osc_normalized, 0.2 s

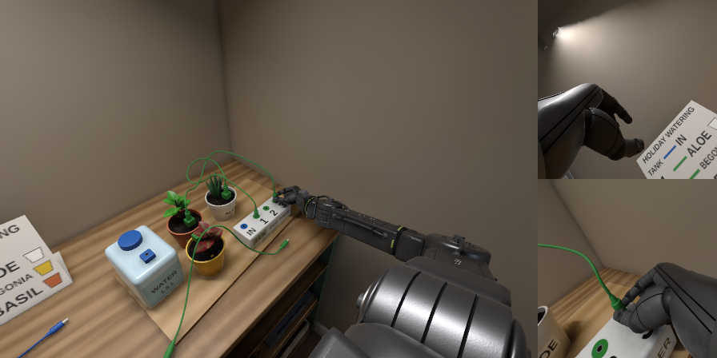R 516 -521 79, 80 45 -40, 49 -87 0, 1, tips 15 30 104, 14 50 105, 6 38 53, -7 32 49, -17 36 42. L 529 212 252, 85 -4 -53, -51 20 -84, 14, tips 13 -21 105, 13 -58 105, 6 -37 62, -8 -33 55, -18 -34 49. Base. Head -46 37. Camera 108 -62 623, 55 -57 -61, -72 -70 0

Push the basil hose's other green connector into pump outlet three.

[0.000, -0.002, -0.015, -0.081, -0.052, 0.001, 1.00, 0.000, 0.000, 0.000, 0.000, 0.000, 0.000, 0.000, 0.000, 0.000, 0.000, 0.000, 0.000, 0.000, 0.000, 0.000, 0.000, 0.000, 0.000, 0.000, 0.000, 0.000, 0.64, 0.000, 0.000, 0.000, 0.000, 0.000, 0.000, 0.000, 0.000, 0.000, 0.000, 0.000, 0.000, 0.000, 0.000, 0.000, 0.000, 0.000, 0.000, 0.000, 0.000]
